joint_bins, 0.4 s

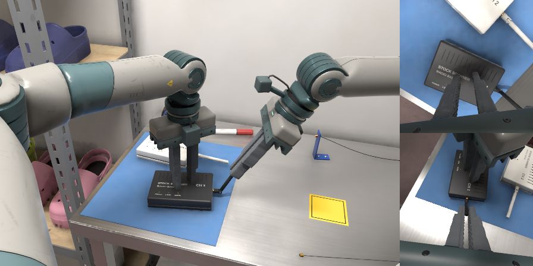R joints 87 58 -86 129 82 -62 15, 544 -169 81, 29 44 -85, 84 -55 0, 8. L joints 96 5 -99 83 -83 83 -103, 608 -72 42, 0 0 -100, 0 -100 0, 25. Torso joints 604. Camera 77 192 541, 74 -42 -53, -49 -87 1

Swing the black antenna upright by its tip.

128 116 129 121 126 126 133 13 127 128 128 128 127 128 128 50 130
